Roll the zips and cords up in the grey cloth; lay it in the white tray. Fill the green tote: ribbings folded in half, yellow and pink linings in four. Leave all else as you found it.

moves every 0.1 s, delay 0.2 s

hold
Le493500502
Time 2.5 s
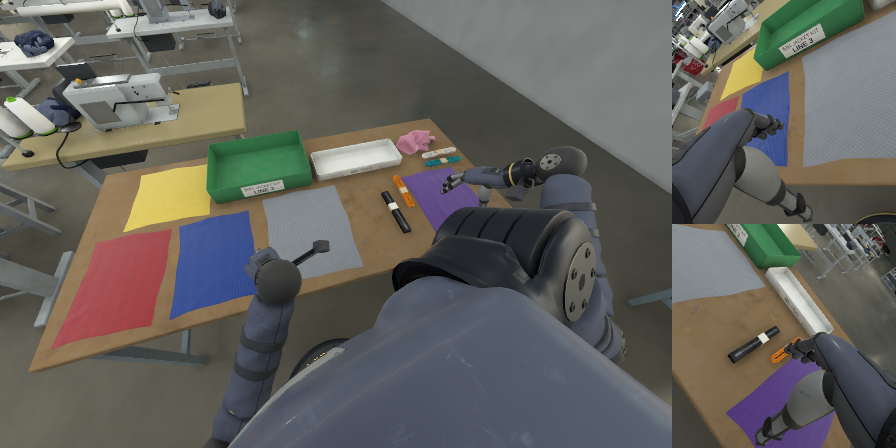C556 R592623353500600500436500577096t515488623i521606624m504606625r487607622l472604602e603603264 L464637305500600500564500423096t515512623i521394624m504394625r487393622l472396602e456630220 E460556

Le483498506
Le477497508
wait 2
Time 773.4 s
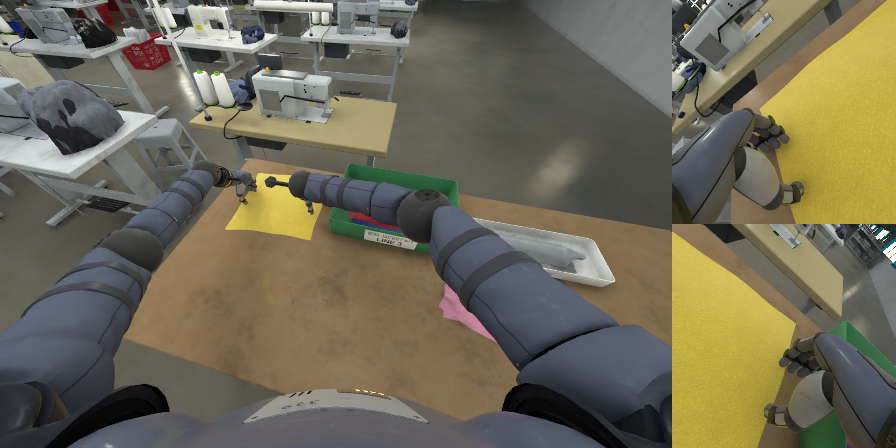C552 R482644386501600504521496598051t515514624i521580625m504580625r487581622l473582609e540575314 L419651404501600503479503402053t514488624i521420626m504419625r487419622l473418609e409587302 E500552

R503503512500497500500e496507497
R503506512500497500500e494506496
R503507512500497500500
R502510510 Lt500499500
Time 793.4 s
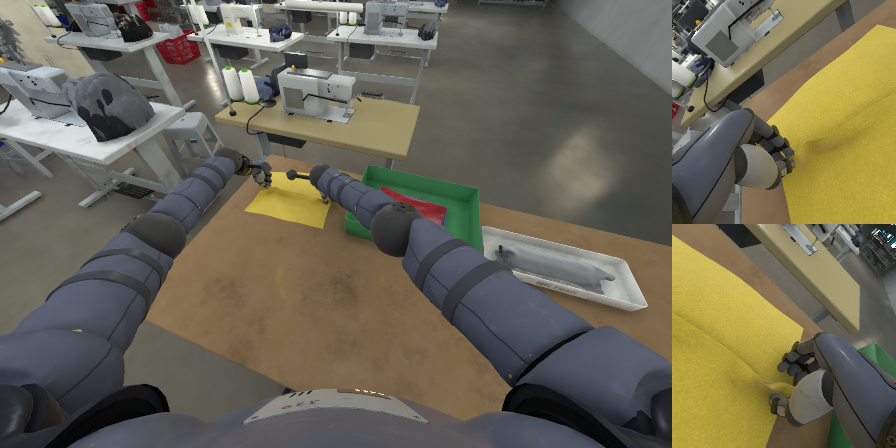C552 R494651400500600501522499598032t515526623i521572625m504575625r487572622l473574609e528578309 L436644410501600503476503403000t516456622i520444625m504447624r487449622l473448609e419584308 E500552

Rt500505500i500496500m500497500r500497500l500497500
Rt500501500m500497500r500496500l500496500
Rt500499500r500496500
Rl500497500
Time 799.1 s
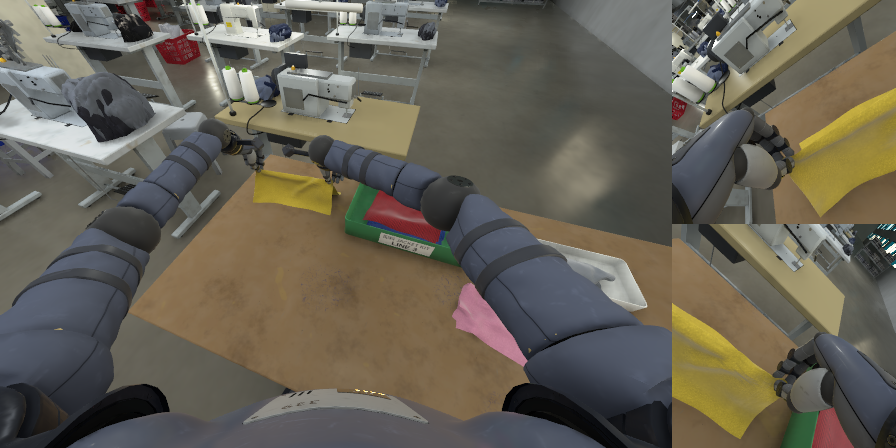C552 R496625397500600503521497598000t516545622i522557626m504556624r487551622l472553609e551570317 L434622410500600504479504402000t516456622i520444625m504447624r487449622l473448609e410578307 E500552

R500486498 L499485498
R500488497501499499500 L499488497
R500490497 L500489497
R501491498 L499491498
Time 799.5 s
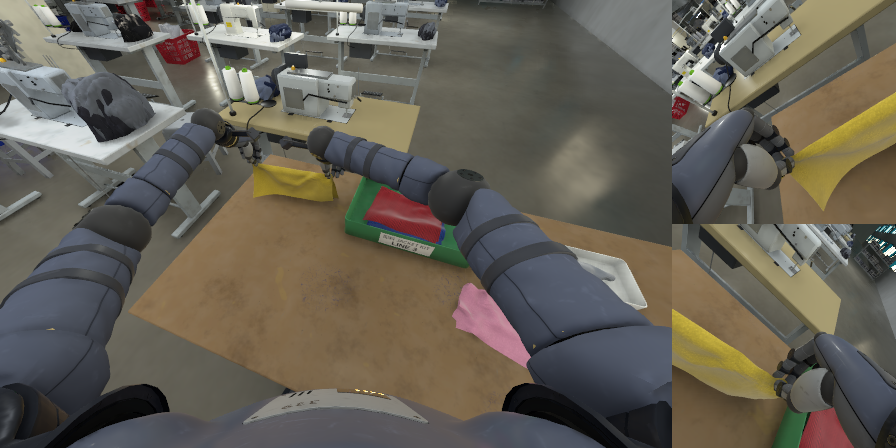C552 R496619395501600505520495598000t516545622i522557626m504556624r487551622l472553609e553567317 L434616409501600505480505402000t516456622i520444625m504447624r487449622l473448609e407576306 E500552

R501493499 L499493499
R500495499 L500495499
L500496499501500500500
R500498500
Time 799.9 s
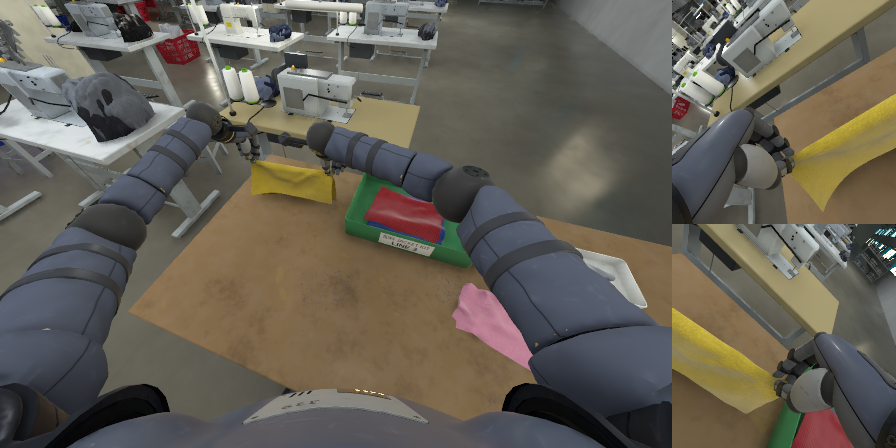C552 R496616395501600505520495598000t516545622i522557626m504556624r487551622l472553609e554566318 L433612408501600505480505402000t516456622i520444625m504447624r487449622l473448609e406575306 E500552

R500499500
hold
hold
hold
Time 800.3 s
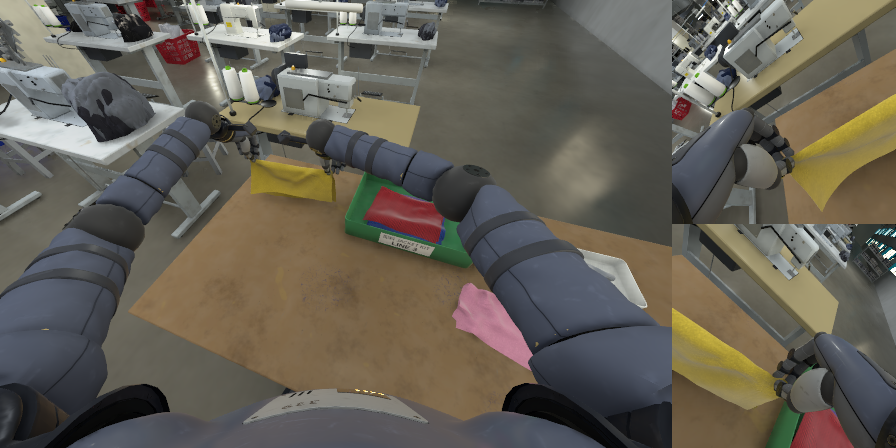C552 R496616395501600505520495598000t516545622i522557626m504556624r487551622l472553609e554566318 L433612408501600505480506402000t516456622i520444625m504447624r487449622l473448609e406575306 E500552

hold
hold
hold
hold
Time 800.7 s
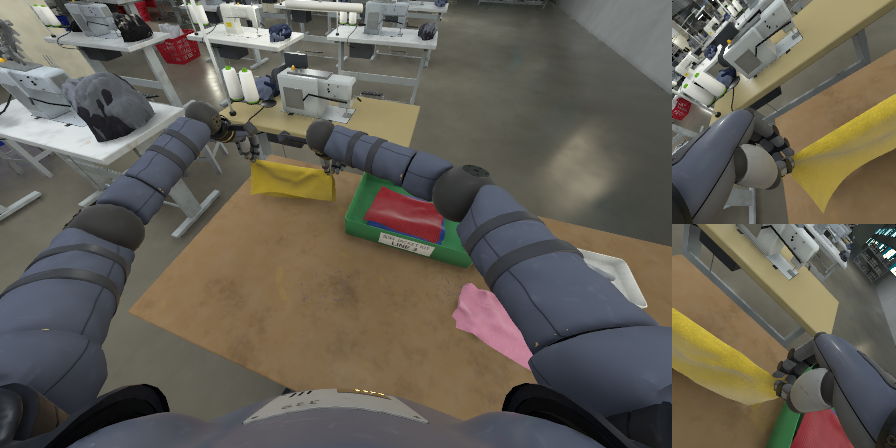C552 R496616395501600505520495598000t516545622i522557626m504556624r487551622l472553609e554566318 L433612408501600505480505402000t516456622i520444625m504447624r487449622l473448609e406575305 E500552

hold
hold
R500498497 L499499497
R499496494 L499497493
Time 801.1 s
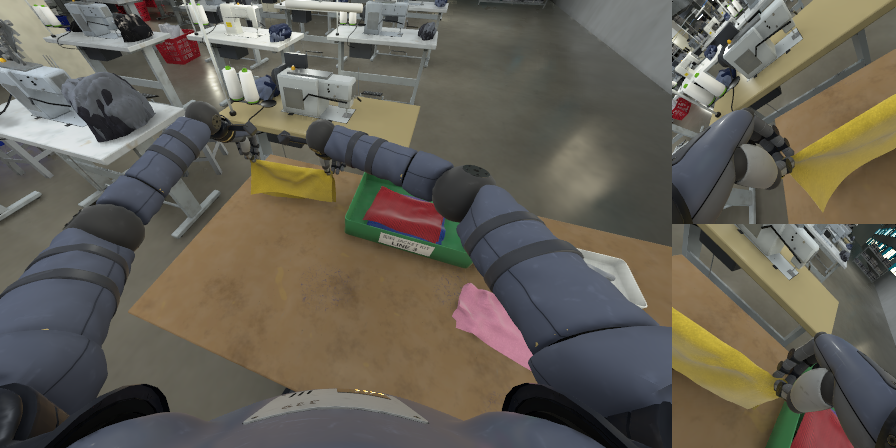C552 R496616395501600505520495598000t516545622i522557626m504556624r487551622l472553609e554566318 L433612408501600505480505402000t516456622i520444625m504447624r487449622l473448609e406575306 E500552

R499495491500499500500 L497495489500499500500
R498494488 L497494486
R498492485500499500500 L496494483500499500500e482499489
R497491483500499500500e510494501 L495493480500499500500
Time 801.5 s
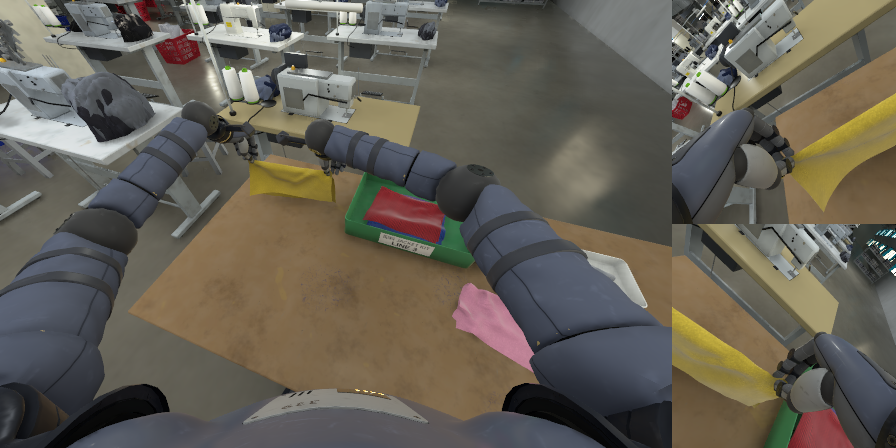C552 R495614391501600505519495598000t516545622i522557626m504556624r487551622l472553609e557566318 L432610403501600506481506402000t516456622i520444625m504447624r487449622l473448609e402576303 E500552

R496491479500499500500 L495492475500498500500
R496492476500498500500 L494492472
R496493472 L493494469499498500500
R495495470499498500500 L493495466
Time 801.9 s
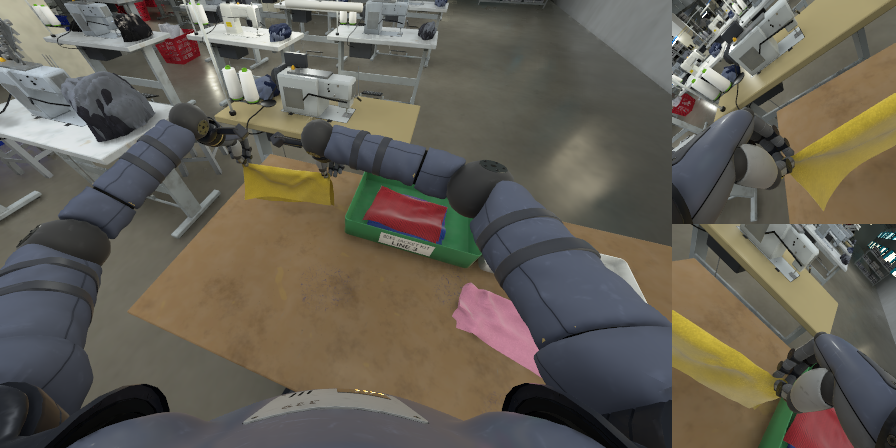C552 R493610383501600505517494598000t516545622i522557626m504556624r487551622l472553609e561564318 L430607394501600506483506402000t516456622i520444625m504447624r487449622l473448609e392576296 E500552

R494497470499498500500 L494497465499498500500
R494498470499498500500 L493498465499498500500
R494499470499498500500e504498500 L493498465499498500500
R494499469499498500500 L493499465499498500500
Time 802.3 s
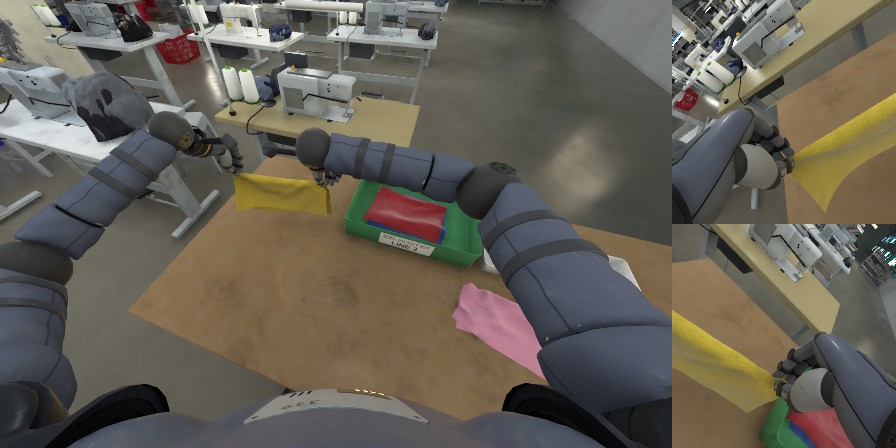C552 R491609370501600505514495599000t516545622i522557626m504556624r487551622l472553609e564565318 L427606379500600505486505401000t516456622i520444625m504447624r487449622l473448609e383576285 E500552

R494499469499498500500 L493499465499498500500
R494499469499498500500 L493499465
R494499470499498500500 L493498465499498500500
R495499470499498500500 L493499465499498500500
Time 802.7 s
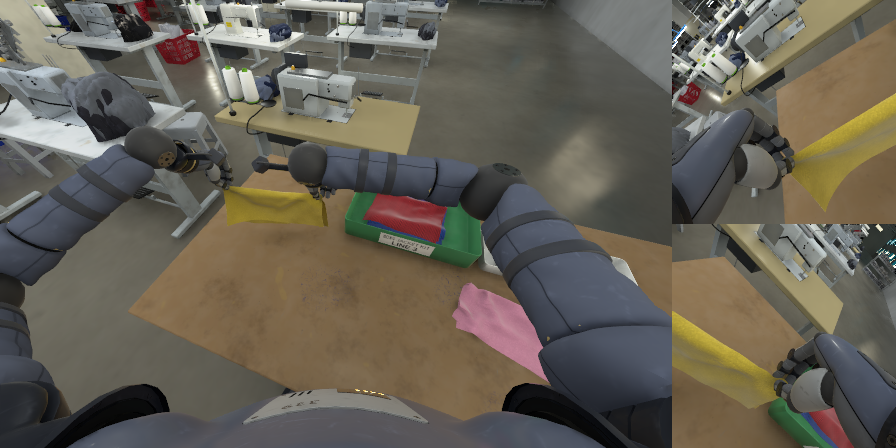C552 R488608357500600504512496599000t516545622i522557626m504556624r487551622l472553609e566565317 L424605364500600505489505401000t516456622i520444625m504447624r487449622l473448609e374574274 E500552

R495499469500498499500 L494499465499498500500
R495499469500497499500e497501500 L495499465499498500500
R496500470499497500500e497500500 L495499465499498500500
R497500471499498500500e497501500 L496500465499498499500
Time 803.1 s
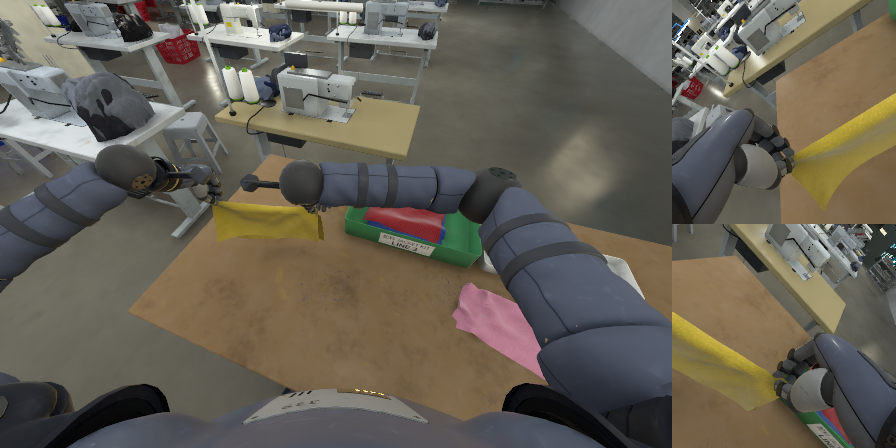C552 R486608344500600504508496600000t516545622i522557626m504556624r487551622l472553609e565567317 L422605349500600504492504400000t516456622i520444625m504447624r487449622l473448609e368568261 E500552

R498501472499498500500e496502500 L497501467499498499500
R499501475500498500500e497497501 L498501471500498500500
R500501485e498495501 L499501482
hold
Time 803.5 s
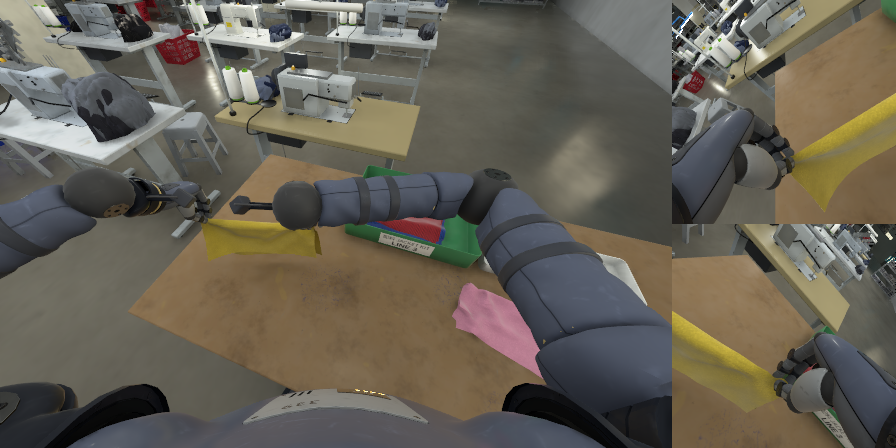C552 R485608332500600504505496600000t516545622i522557626m504556624r487551622l472553609e563567317 L420605335500600504495504400000t516456622i520444625m504447624r487449622l473448609e363559250 E500552

hold
L500500501499499500500
hold
L500499500500500500500
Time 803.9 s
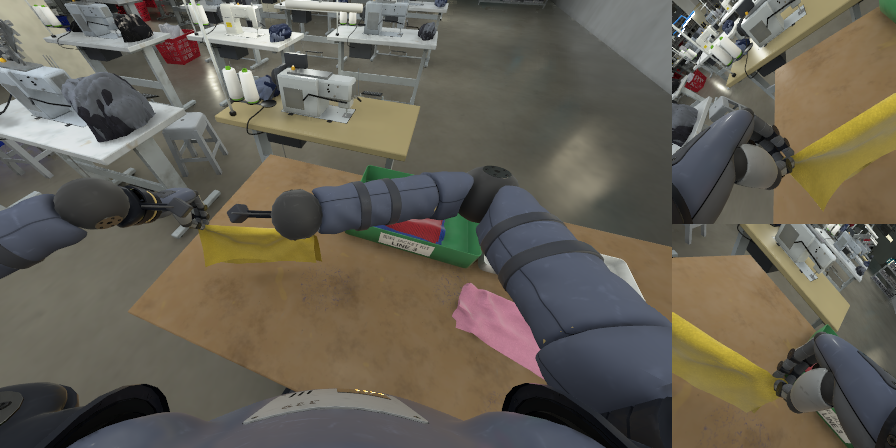C552 R485609331500600504505496600000t516545622i522557626m504556624r487551622l472553609e563566317 L420606333500600503496503400000t516456622i520444625m504447624r487449622l473448609e363558248 E500552

hold
L500500500
hold
hold
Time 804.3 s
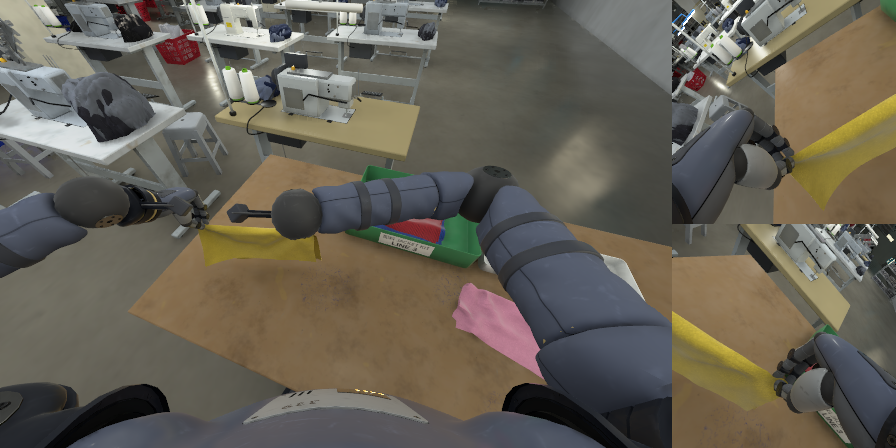C552 R485608331500600504505496600000t516545622i522557626m504556624r487551622l472553609e563566318 L420605334500600503496503400000t516456622i520444625m504447624r487449622l473448609e363558249 E500552

R500501491500499500500e498495501 L500501490500499500500
R501502483500498500500e499489502 L501503480
R501503481500498500500e500491502 L501503477500498500500
R502502484500498500500 L501502480
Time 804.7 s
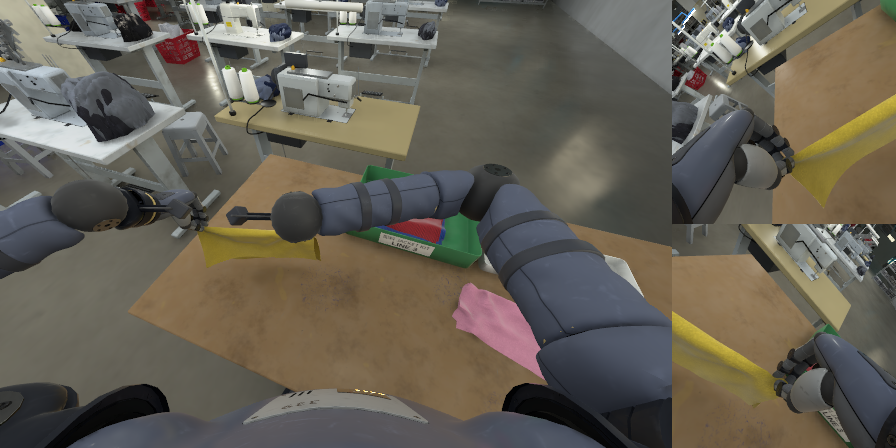C552 R485609327500600504503496600000t516545622i522557626m504556624r487551622l472553609e563564318 L420606329500600503497503400000t516456622i520444625m504447624r487449622l473448609e362555245 E500552

R501503487e497499500 L501503484500499500500
R501503490e498495501 L501503487
R501502493499499500500e498491501 L501502491500499500500
R501501494e499492501 L501502493
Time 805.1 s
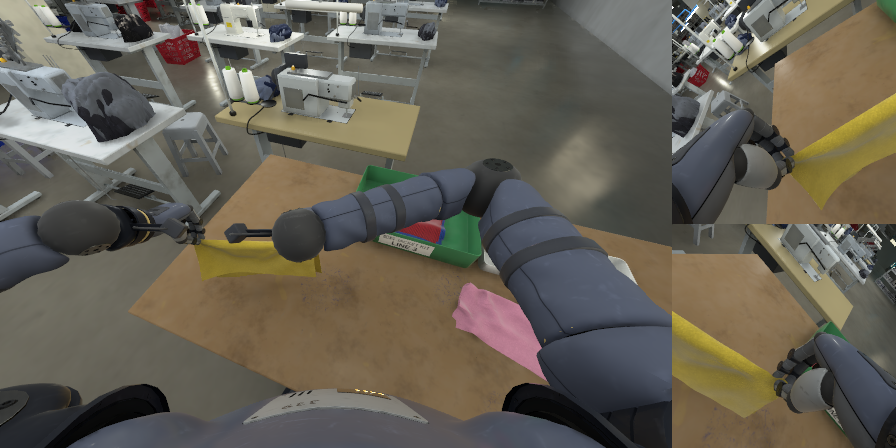C552 R485610322500600504502496600000t516545622i522557626m504556624r487551622l472553609e562562318 L421607322500600504498504400000t516456622i520444625m504447624r487449622l473448609e362549240 E500552

R501505495e498497500 L500505494
R500510495 L500509495
R500512498 L500511498
R500512500 L500512501
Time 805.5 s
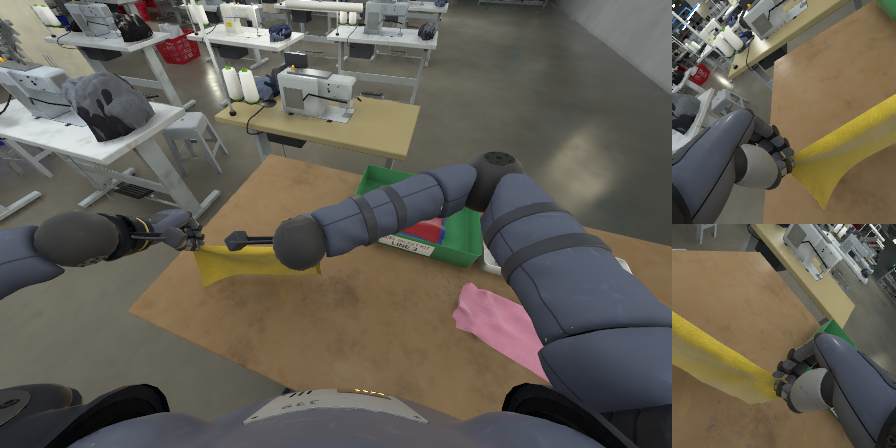C552 R485613319500600503501497600000t516545622i522557626m504556624r487551622l472553609e562561318 L421610320500600504499504400000t516456622i520444625m504447624r487449622l473448609e362547239 E500552

R501511504 L500512503
R501510507 L500510506
R501509509 L500508509
R500507511 L500507511
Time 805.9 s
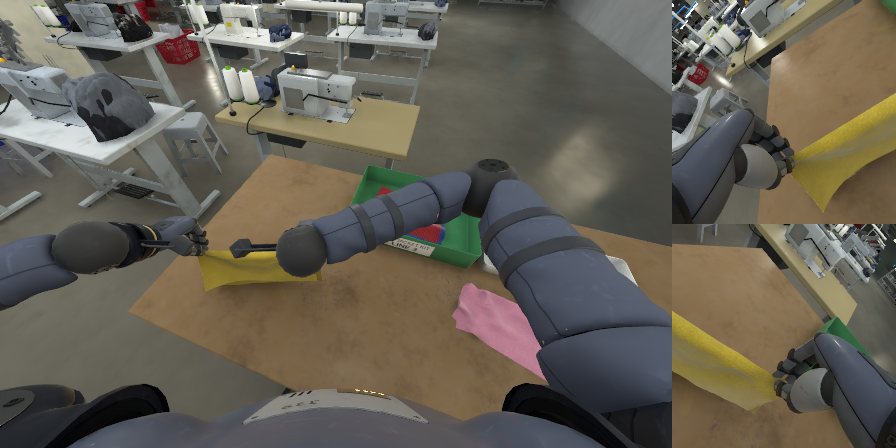C552 R485617321500600503501497600000t516545622i522557626m504556624r487551622l472553609e562564318 L421614321500600504499504400000t516456622i520444625m504447624r487449622l473448609e362550241 E500552

R500506513 L500506513
R500505513 L500505514
R501504513 L500504514
R501504513 L500504514
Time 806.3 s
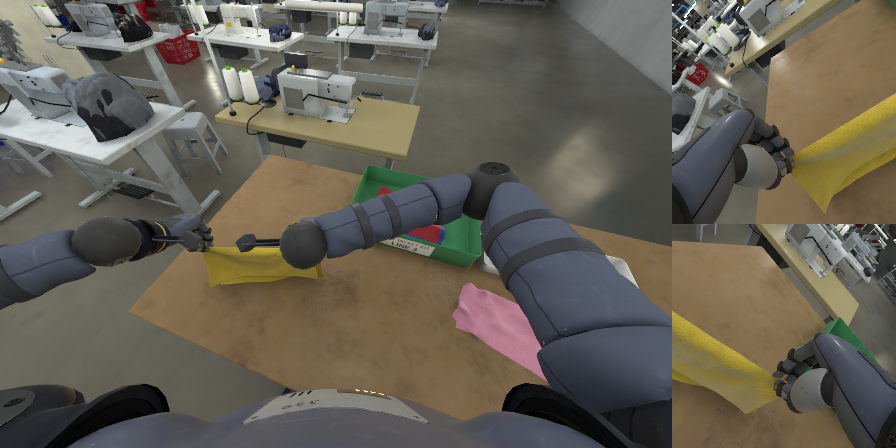C552 R485620326500600503501497600000t516545622i522557626m504556624r487551622l472553609e564565318 L421618327500600503499503400000t516456622i520444625m504447624r487449622l473448609e362556245 E500552

R501505513 L500505514
R500506512e502505499 L500506513
R500507511e502506499 L500507512
R500507510 L500507511
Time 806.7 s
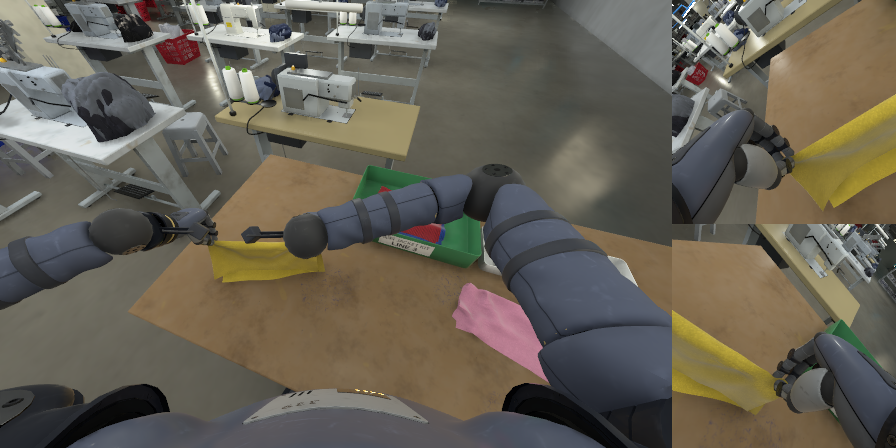C552 R485622331500600503501497600000t516545622i522557626m504556624r487551622l472553609e565566317 L421619332500600503499503400000t516456622i520444625m504447624r487449622l473448609e363561249 E500552

R500505507 L500505508
R500504505 L500503505
L500502502
hold
